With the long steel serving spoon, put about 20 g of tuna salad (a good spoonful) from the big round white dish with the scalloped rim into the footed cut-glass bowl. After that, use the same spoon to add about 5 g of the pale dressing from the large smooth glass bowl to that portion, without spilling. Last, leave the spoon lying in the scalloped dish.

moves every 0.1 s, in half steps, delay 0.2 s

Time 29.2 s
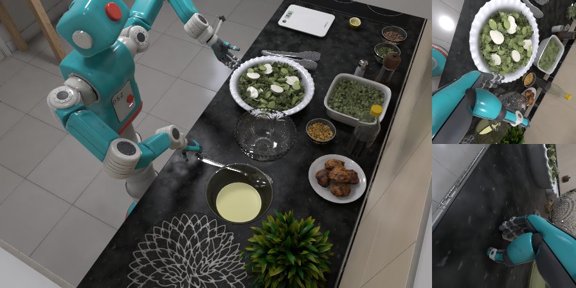C554 R467752418499598478582513556031t510510582i514551583m503551583r492551580l481552573e430687375 L510692474584507446492403476064t510508581i514431582m503430583r492430580l481431568e446658525

R445502519
R454502515
R467502510
R479502507
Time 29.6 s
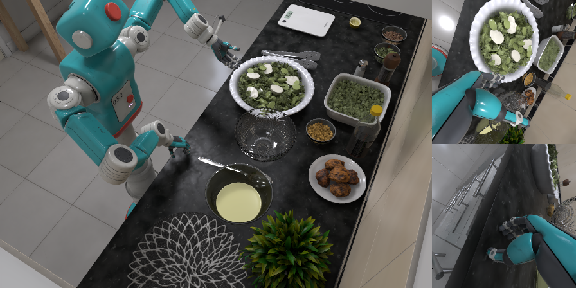C554 R456752422499598478582513556031t510510582i513551583m503551583r492551580l481552573e427691373 L510692474584507446492403476064t510508581i514431582m503430583r492430580l481431568e446658525

R488502503
Ri501500499
hold
hold
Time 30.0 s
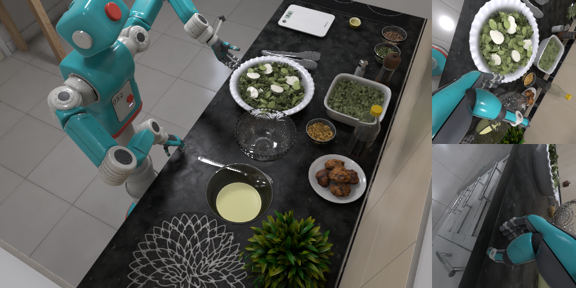C554 R452752423499598478582513556031t510510582i513551582m503551583r492551580l481552573e426693373 L510692474584507446492403476064t510508581i514431582m503430583r492430580l481431568e446658525

R502494498i501499500
R507486494
R518478490502496498500
R533476484503492497500
R553480480505484497500
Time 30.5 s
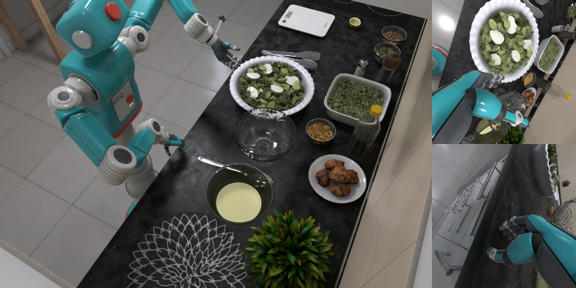C554 R454750422499598478582513556031t510510582i514551582m503551583r492551580l481552573e426692373 L510692474584507446492403476064t510508581i514431582m503430583r492430580l481431568e446658525

R566488477509476494500
R576494474511470493500
R576498474513468493500
R563498479510474491500
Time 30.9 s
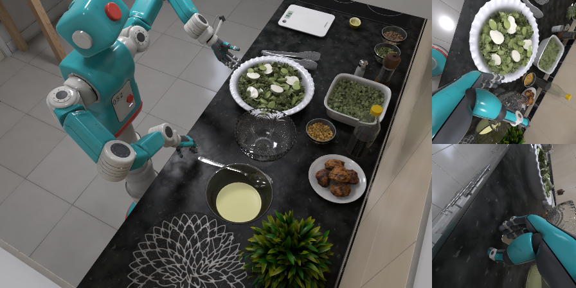C554 R466747418504599483574508567031t510510582i514551582m503551583r492551580l481552573e427685372 L510692474584507446492403476064t510508581i514431582m503430583r492430580l481431568e446658525

R542500486508482492500
R534500488506488492500
R530502489505490495500e532478548 Le504502499
R524508490503490497500e518502533
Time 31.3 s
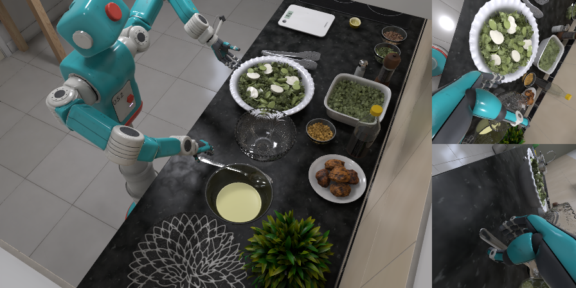C554 R479747415511599491562500579031t510510582i514551582m503551583r492551580l481552573e434676378 L510692474584507446492403476064t510508581i514431582m503430583r492430580l481431568e446658525

R516518490502492502500e510524518
R508520492
R501514496500498500500
R498506498
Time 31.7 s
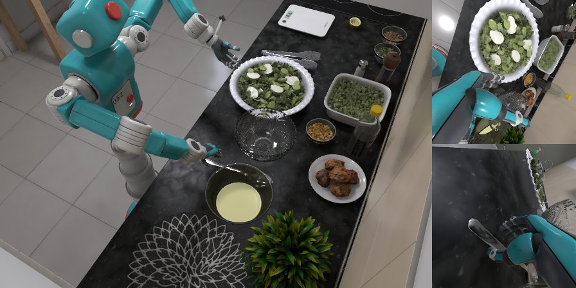C554 R484750413513599494557497582031t510510582i514551582m503551583r492551580l481552573e438676384 L510692474584507446492403476064t510508581i514431582m503430583r492430580l481431568e446657525

hold
hold
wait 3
R498498498
hold
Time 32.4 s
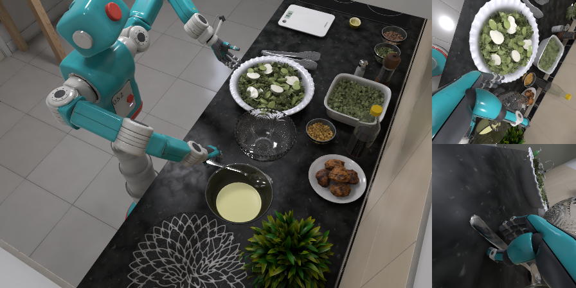C554 R485751412513599494556497583031t510510582i514551582m503551583r492551580l481552573e438678385 L510692474584507446492403476064t510508581i514431582m503430583r492430580l481431568e446658525

hold
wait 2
R494502501502502500500
R494506501
R496506501
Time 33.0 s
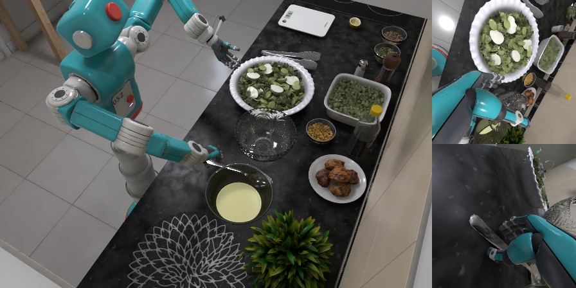C554 R485751412513599494556497583031t510510582i514551582m503551583r492551580l481552573e439678385 L510692474584507446492403476064t510508581i514431582m503430583r492430580l481431568e446658525

R496506501
R496506499
R496498499
hold
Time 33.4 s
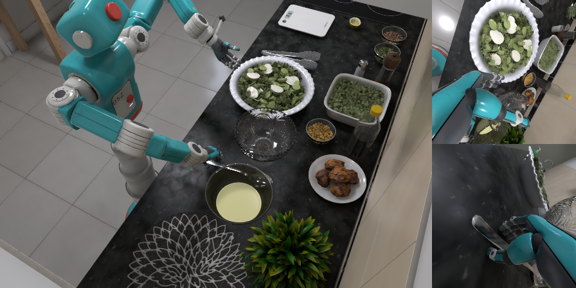C554 R485752413513599495557497582031t509510582i514551582m503551583r492551580l481552573e438679385 L510692474584507446492403476064t510508581i514431582m503430583r492430580l481431568e446657525

hold
hold
hold
hold
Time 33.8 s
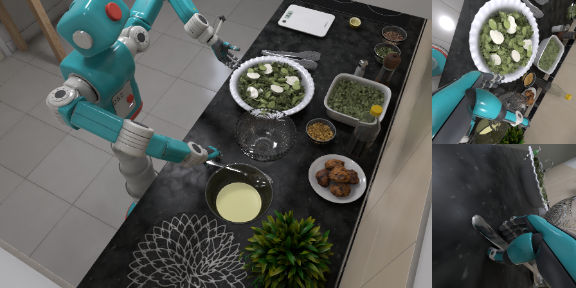C554 R485752412513599495557497582031t510510582i514551582m503551583r492551580l481552573e438679385 L510692474584507446492403476064t510508581i514431582m503430583r492430580l481431568e446658525

Rt500505500i499497501m500495500r500495500l501497500
Ri499496501
Rt500505500i500496500m500495500r500495500
Rt500505500i500494500m500495500r500495500l500497500
Rt500504500i500494500m500495500r500494500
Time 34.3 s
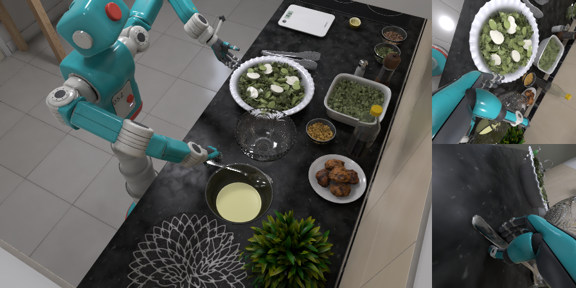C554 R485752412513599495557497582023t510514582i514548583m503547583r492547580l482550573e438679385 L510692474584507446492403476064t510508581i514431582m503430583r492430580l481431568e446658525

Rt500505500i500495500m500495500r500494500l500497500
Rt500504500i500494500m500494500r500494500l500496500
Rt501500500i500494500m500500499r500499500l500495500
Rl500494499
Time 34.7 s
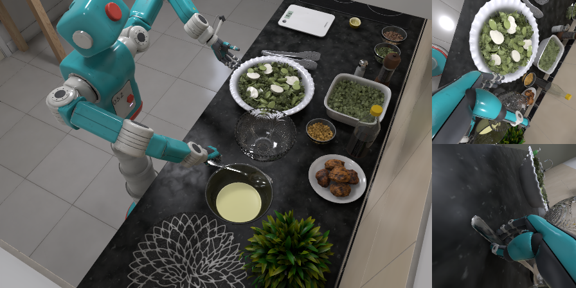C554 R485752413513599495557497582014t510518582i514541583m503542583r492541581l482546573e438679385 L510692474584507446492403476064t510508581i514431582m503430583r492430580l481431568e446658525

Rt501508498i500497499m500497499r500498499l500491499
Rt501514496i500496497m500495499l500493500
hold
Rt501508498i500495498
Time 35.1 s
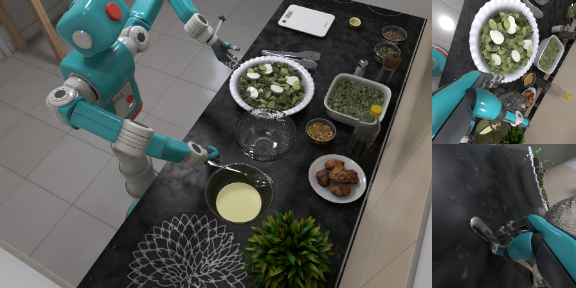C554 R485752413513599495557497582011t510519582i514539584m503540583r492539580l482538572e438679385 L510692474584507446492403476064t510508581i514431582m503430583r492430580l481431568e446658525

Rt501509497r500499500
Rt502510497i499496499
Rt502512496i499495498m500495498r500499500
R496502501
R492502502t502513495r500498499
R487502505
R480502511
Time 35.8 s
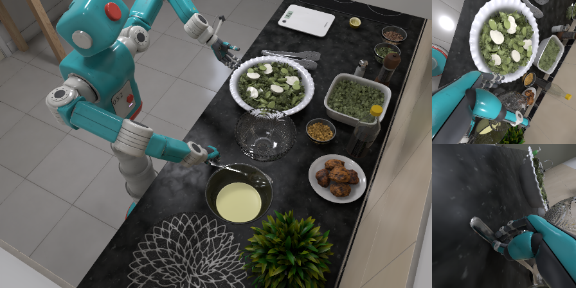C554 R485752413513599495557497582006t509522582i513537582m503540583r492537580l482535572e438679385 L510692474584507446492403476064t510508581i514431582m503430583r492430580l481431568e446658525

R474500514
R469502517
R465502518
R461502519
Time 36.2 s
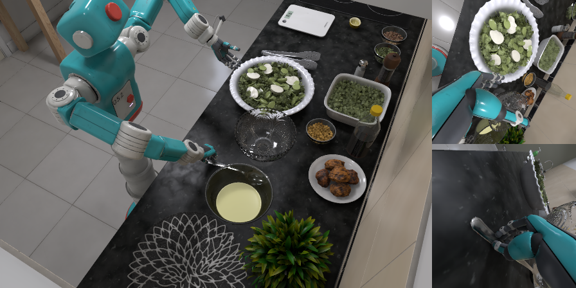C554 R481752415513599495557497582006t509523581i513537582m503540583r492536579l482535572e437679383 L510692474584507446492403476064t510508581i514431582m503430583r492430580l481431568e446658525

R459502520
R456502522
R454502523
R453502521500502500500
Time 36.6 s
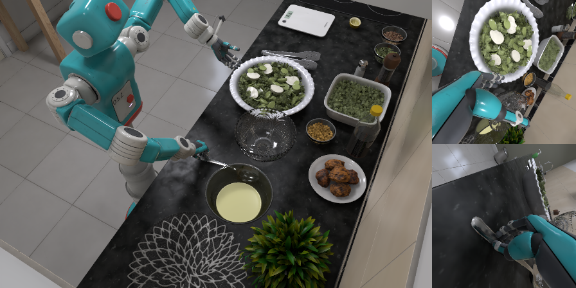C554 R474752419513599495557497582006t509523581i513537582m503540583r492536579l482535572e435679379 L510692474584507446492403476064t510508581i514431582m503430583r492430580l481431568e446658525

R453502521502506500500
R453502521502510500500
R455502518500512500500
R459502518500512500500
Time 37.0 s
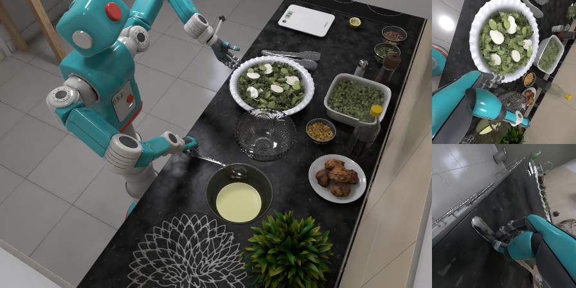C554 R466752423514599495559496581006t509523581i513537582m503540583r492536579l482535572e431683375 L510692474584507446492403476064t510508581i514431582m503430583r492430580l481431568e446658525

R467502516500510500500
R476502510500508500500
R483502506
hold
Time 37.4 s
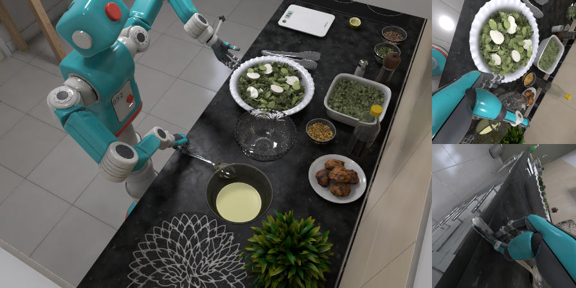C554 R459752427513599494565496576006t509523581i513537582m503540583r492536579l482535572e428688373 L510692474584507446492403476064t510508581i514431582m503430583r492430580l481431568e446658525

hold
hold
R498502500500502500500
R499500506500506500500
R503500514500512500500
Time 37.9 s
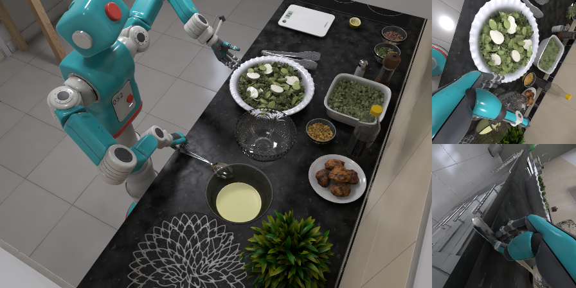C554 R457752427513599493566496575006t509523581i513537582m503540583r492536579l482535572e426690372 L510692474584507446492403476064t510508581i514431582m503430583r492430580l481431568e446658525

R510500524500518500500
R515500531500526500500
R518500535500530500500
R520500534500532500500
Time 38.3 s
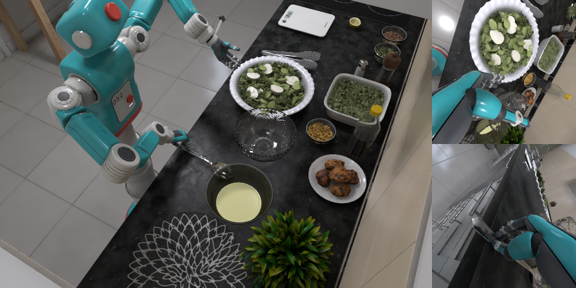C554 R459752431512599492573496568006t509523581i513537582m503540583r492536579l482535572e428693375 L510692474584507446492403476064t510508581i514431582m503430583r492430580l481431568e446658525

R516500523500524500500
R506500509500512500500
hold
hold
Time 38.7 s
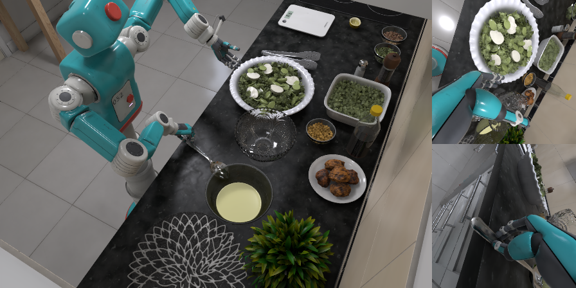C554 R463752437510599490585497553006t509523581i513537582m503540583r492536579l482535572e431698382 L510692474584507446492403476064t510508581i514431582m503430583r492430580l481431568e446658525

R498500502502504500500
R503502503502510500500e513492513
R510502506500518500500
R516502509500524498500
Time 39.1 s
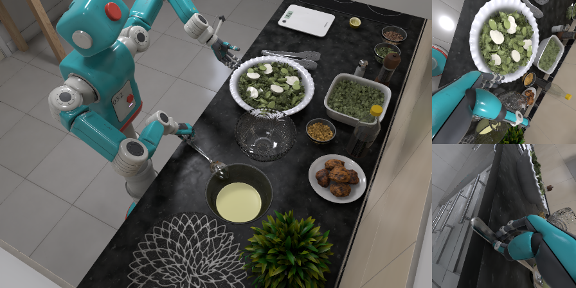C554 R463752437510599490586496551006t509523581i513537582m503540583r492536579l482535572e431698383 L510692474584507446492403476064t510508581i514431582m503430583r492430580l481431568e446658525

R519502512500528498500
R522502514500532500500
R523502511500534500500
R525502509502534500500
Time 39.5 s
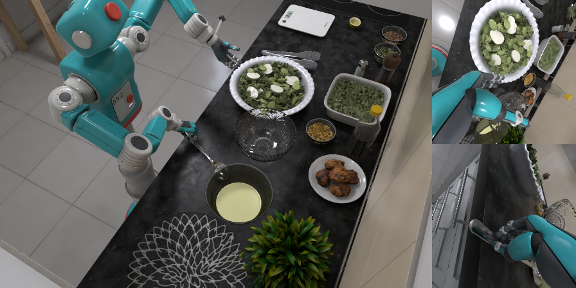C554 R467752439509599488593496535007t507522581i513536582m503540583r492536579l482535572e434698387 L510692474584507446492403476064t510508581i514431582m503430583r492430580l481431568e446658525

R527502502502534498500
R528502496500534498500e498522527
R528502489500534500500e491528525
R528502487500534500500e491526525
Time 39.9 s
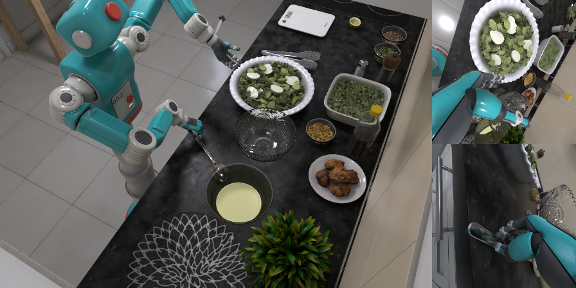C554 R473752441506599487599495512007t506522581i513536582m503541583r492536579l482535572e436701394 L510692474584507446492403476064t510508581i514431582m503430583r492430580l481431568e446658525

R529502483500534500500e494520526
R530502481500534500500
R532502478500534500500
R533502476500534500500
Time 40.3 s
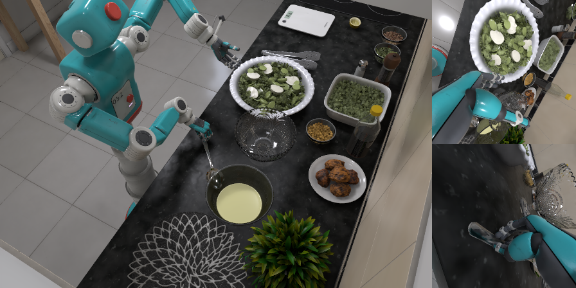C554 R479752438503599486599496488007t506522581i513536582m503541583r492536579l482535572e434706399 L510692474584507446492403476064t510508581i514431582m503430583r492430580l481431568e446658525

R535502474500534500500
R536502471500534500500
R533502472500532498500
R529502473500528498500
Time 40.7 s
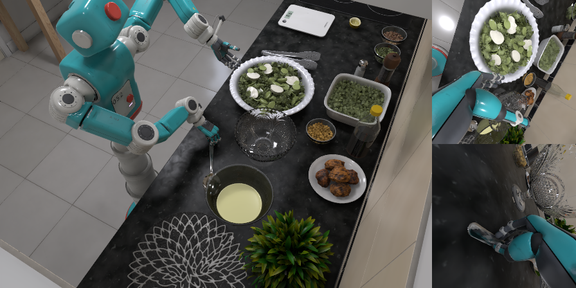C554 R487752434499599486594496465007t506521581i513536582m503540583r492536579l482535572e436705404 L510692474584507446492403476064t510508581i514431582m503430583r492430580l481431568e446658525

R520502479500522500500
R511502485500514500500
R505502493500508500500
hold
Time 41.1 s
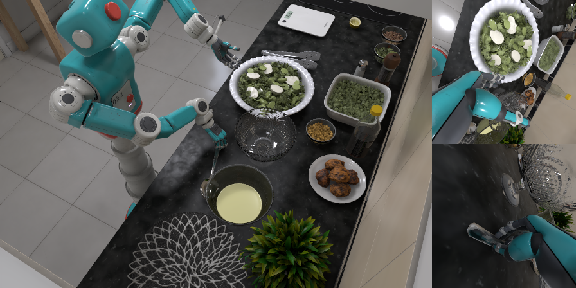C554 R492752430496599486586496449007t506521581i513536582m503541583r492536579l482535572e438703410 L510692474584507446492403476064t510508581i514431582m503430583r492430580l481431568e446658525

hold
hold
R496498499
hold
hold
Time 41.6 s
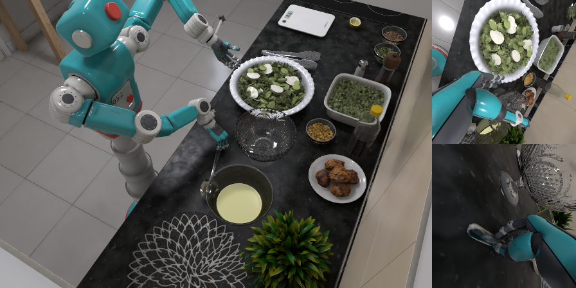C554 R493752429496599486585496447007t506521581i513536582m503541583r492536579l482535572e438703411 L510692474584507446492403476064t510508581i514431582m503430583r492430580l481431568e446658525

hold
R496498499
hold
R496498499
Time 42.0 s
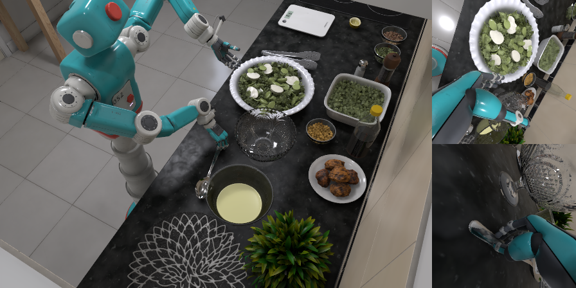C554 R493752429496599486585496447007t507522581i513536582m503540583r492536579l482535572e438703411 L510692474584507446492403476064t510508581i514431582m503430583r492430580l481431568e446658525

hold
Rt504510496r500501500
R495500497t503504498i500505501m500497498r500505501l499505501
R497502497t502493501i501513503m499504499r500511501l499510501
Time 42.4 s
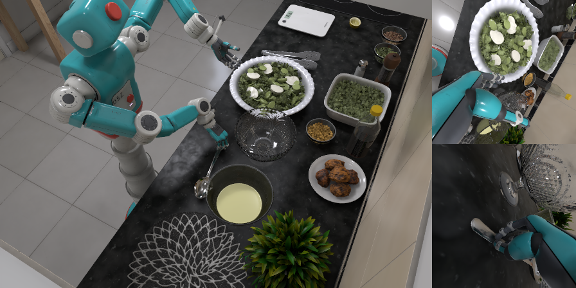C554 R493752429496599486585496447003t508524581i513532580m503542584r492536579l482535572e438703411 L510692474584507446492403476064t510508581i514431582m503430583r492430580l481431568e446658525

Rt502487501i501518502m499508499r500511501l500515500
Rt501486501i501518502m500509500r500511500
Rt500492501i500513501m500505500
Ri500504500r500503500l501504499
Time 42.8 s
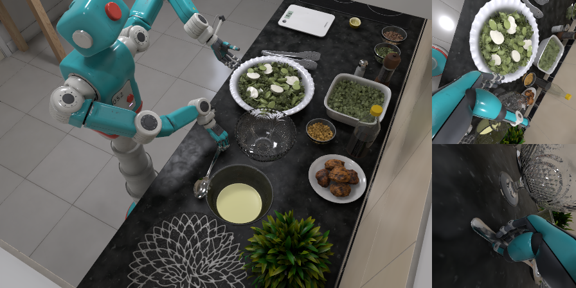C554 R493752429496599486585496447015t510519581i514541582m503546583r492545580l481545573e438703411 L510692474584507446492403476064t510508581i514431582m503430583r492430580l481431568e446658525

Ri500499500
Rt500499500
R494496499i500499500
R495494497
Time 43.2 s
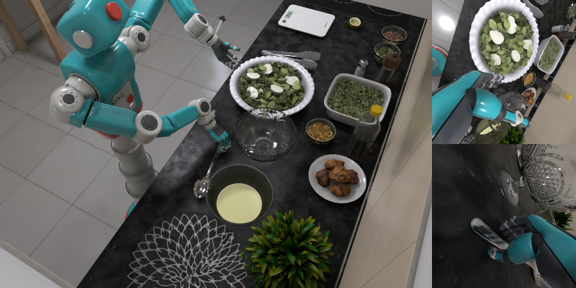C554 R493752429496599486585496447030t510512582i514552583m503551583r492551580l482553572e438703411 L510692474584507446492403476064t510508581i514431582m503430583r492430580l481431568e446658525

R495492497
R494490493502496498500
R492488483504488499500
R489490470508482498500
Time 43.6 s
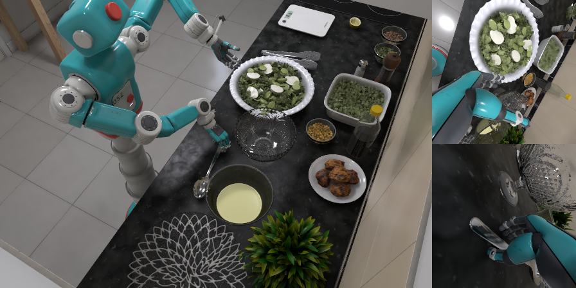C554 R493752429496599486585496447031t510511582i514551583m503551583r492551580l482553572e438702411 L510692474584507446492403476064t510508581i514431582m503430583r492430580l481431568e446658525

R485496460510476498500
R482500455512470497500
R483500453512468499500e481486424
R483500455512470499500
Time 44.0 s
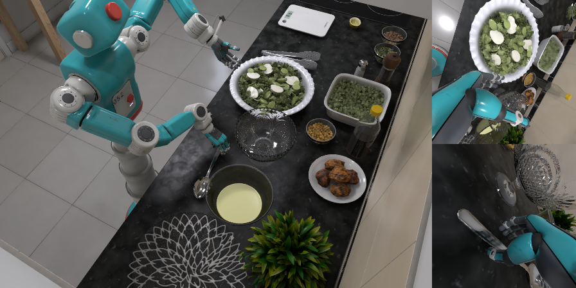C554 R492750424499600491591497458031t510511582i514551583m503551583r492551580l482553572e436703399 L510692474584507446492403476064t510508581i514431582m503430583r492430580l481431568e446658525

R486500464510478500500
R489498478508486498500
R493498489504492499500
hold
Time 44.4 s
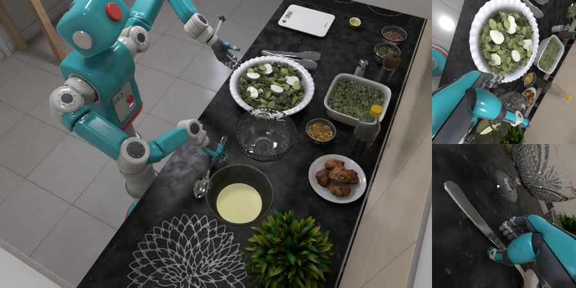C554 R489751415500600499597499477031t510511582i514551583m503551583r492551580l482553572e432701385 L510692474584507446492403476064t510508581i514431582m503430583r492430580l481431568e446658525

hold
hold
hold
R496500501500508500500
R494502501500522500500
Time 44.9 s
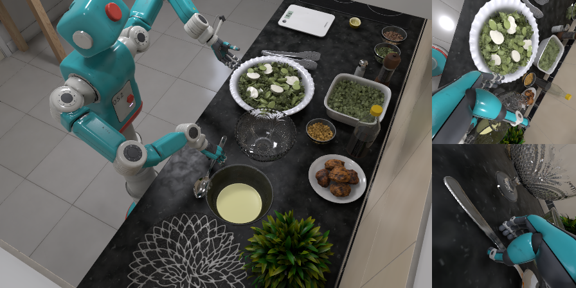C554 R489751414501600500598499480031t510511582i514551583m503551583r492551580l482553572e431700383 L510692474584507446492403476064t510508581i514431582m503430583r492430580l481431568e446658525

R494504501498522500500
R494506501
R496508499500504500500
R496510499
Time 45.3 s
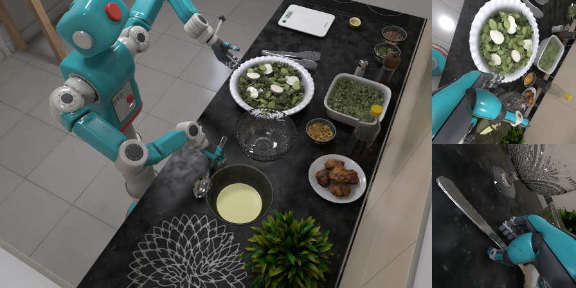C554 R488751414500600500595500470031t510511582i514551583m503551583r492551580l482553572e431701385 L510692474584507446492403476064t510508581i514431582m503430583r492430580l481431568e446658525

R496508501
R496498499
hold
hold
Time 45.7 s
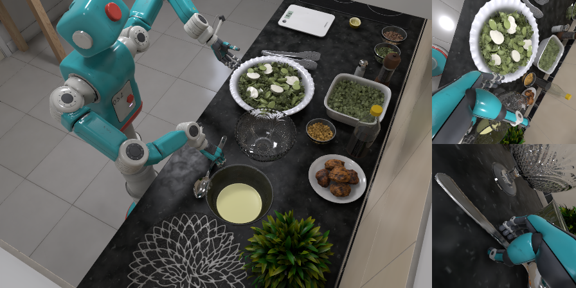C554 R488753414500600500595500468031t509511582i514551583m502551582r492551580l482553572e431702386 L510692474584507446492403476064t510508581i514431582m503430583r492430580l481431568e446658525

hold
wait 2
R498498500t501503500i500497500m500498500r500498500l500497500
Rt501511500i500487500m500487500r500487500l500493500
Rt502513500i500482497m500483496r501481495
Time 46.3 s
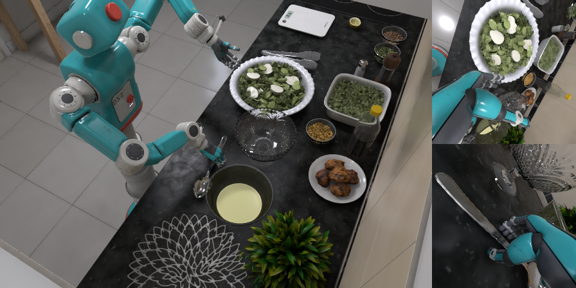C554 R488753414500600500595500468031t510511582i514551583m502551583r492551580l482553572e431702386 L510692474584507446492403476064t510508581i514431582m503430583r492430580l481431568e446658525

Rt501509500i499482495m501482493r501482494
R496500499t501506500i499487495m501487493
Rt500505499i499489494m500494497
Ri499490494m500499500
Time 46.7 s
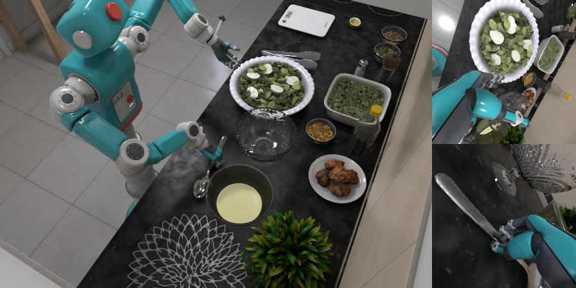C554 R488753414500600500595500468003t511521582i514534580m503534579r492533577l482546572e431702386 L510692474584507446492403476064t510508581i514431582m503430583r492430580l481431568e446658525

Rt499504498i499491494
Rt499503498
Ri500495495
Ri500497497
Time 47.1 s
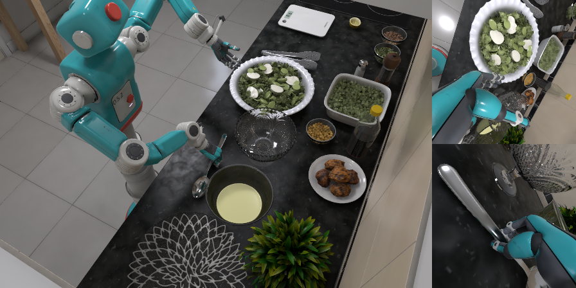C554 R488753414500600500595500468000t511522582i513527577m503529576r492529575l482546572e431702386 L510692474584507446492403476064t510508581i514431582m503430583r492430580l481431568e446658525

Rt500503500i500500499
Rt500501500i500501500
R498496498502500500500t500501501i500502502 L493502497t500488501i500512501m500512500r500512500l500509504
R498494498506500501500i501502502 L490510490502500500500
R497490497513500501500i500500501 L490524482t500488500i500511500m500511500r500511500l500509503
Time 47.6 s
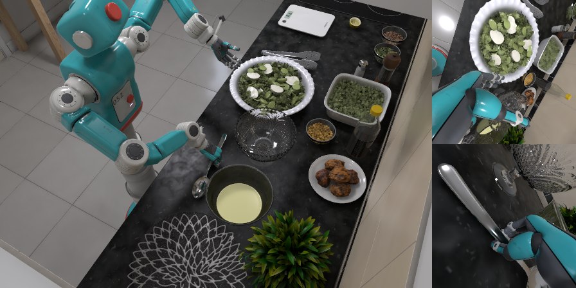C554 R488753414500600500595500468000t511521582i513528577m503529577r492529575l482546572e431702386 L510692474584507446492403476064t510507581i514431582m503431583r492430580l481432568e446658525

R499486494521502501500t501502500 L494538473503500497500t500491500i500508500l500509501
R499484494529504500500t501502499i500498499 L493554463505500497500t500496500i500503500m500505500r500505500
R498482492533504499500t501502498i500498498 L491566451508502498500t500496500i500503500m500505500r500505500
R496478493536506496500i500497498 L481574445508502498500t500492499i500503500m500502500
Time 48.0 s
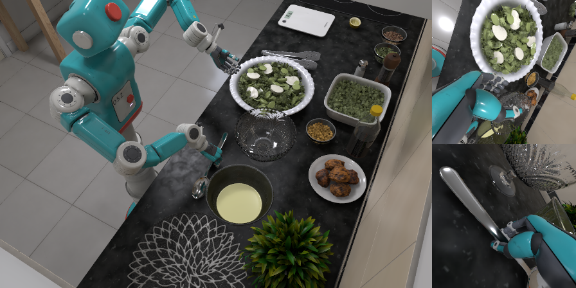C554 R488751414499599511595504468000t511521583i513529578m503529577r492529575l482546572e430702384 L509699470584507446491404474037t510492582i514446583m503444583r492444581l481445572e450663525

R496478493535508492500t500500499 L470578441507500496500t502475493i500512498m500505499
R494480493535510492500t500500501i500499500 L458578440507500496500t500501500i500501500m500501500
R492480492535510492500i500501501 L447574440508500498500i500497500
R492482494533508492500 L442562443508500498500
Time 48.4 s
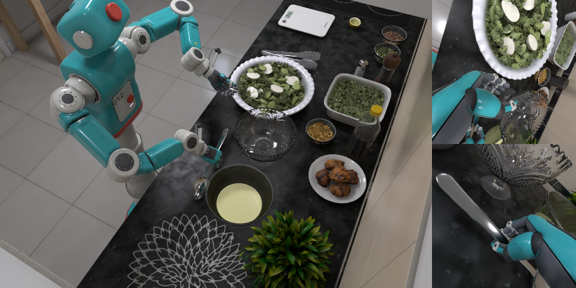C554 R489747413504594535593509465000t511521581i514528577m503529577r492529575l482546572e426701378 L505714458584508446489406469015t511476580i514454582m503449582r492448581l481447572e460684520

R495484495531506493500 L439548446506502499500
R495488497525506494500 L444534451503502497500
R495490497517506494500t500501499 L451522458
R496494499510502498500i500499499 L464516459
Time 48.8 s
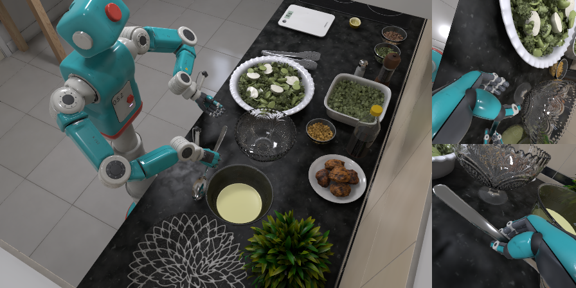C554 R488743412511582556592513462000t511521583i514529578m503529577r492529575l482546572e421703374 L494727447583510446488407464031t510489582i514449583m503449583r492448581l481447572e460704509

R496496499504500499500 L478520456
L489520459
L493516471
L496508484
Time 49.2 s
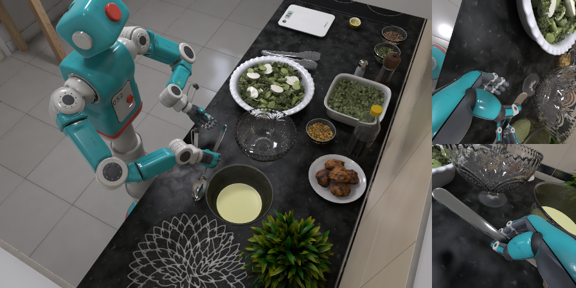C554 R488742412513579560591514462000t511521582i514529578m503529577r492529575l482546572e419703373 L487731438584509446487408464031t510489582i514449583m503449583r492448581l481447572e458714500

hold
hold
hold
hold
hold
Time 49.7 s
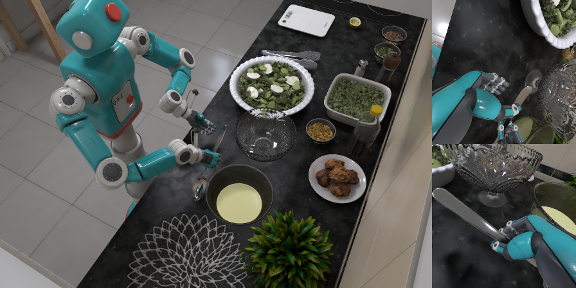C554 R488742412513579560591514462000t511521582i514529578m503529577r492529575l482546572e419703373 L487733435583509446487408464031t510489582i514449583m503449583r492448581l481447572e458716496

R498498502 L498500500
L500500502
hold
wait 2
L500500498t500494500i500505500m500505500r500505500l500506500
